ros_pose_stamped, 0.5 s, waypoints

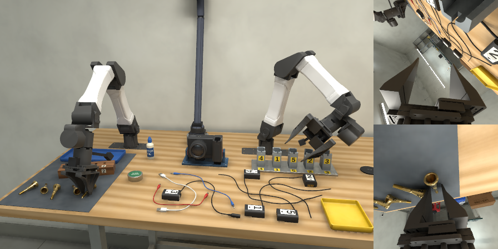R 489 -298 14, 37 -5 -93, 14 99 0, 26. L 304 381 112, 66 -70 -27, 44 65 -62, 75. Camera 1336 210 541, -93 -18 -31, -18 98 -3
right_pose: {position: {x: 0.4888, y: -0.2975, z: 0.0136}, orientation: {x: 0.070, y: 0.979, z: -0.011, w: 0.192}}
right_gripper: {position: 0.0260}
left_pose: {position: {x: 0.3042, y: 0.3805, z: 0.1116}, orientation: {x: 0.047, y: 0.796, z: -0.415, w: 0.439}}
left_gripper: {position: 0.0750}

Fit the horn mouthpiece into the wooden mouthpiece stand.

right_pose: {position: {x: 0.4879, y: -0.2985, z: 0.0149}, orientation: {x: 0.070, y: 0.979, z: -0.011, w: 0.189}}
right_gripper: {position: 0.0000}
left_pose: {position: {x: 0.3040, y: 0.3797, z: 0.1165}, orientation: {x: 0.049, y: 0.797, z: -0.416, w: 0.436}}
left_gripper: {position: 0.0685}
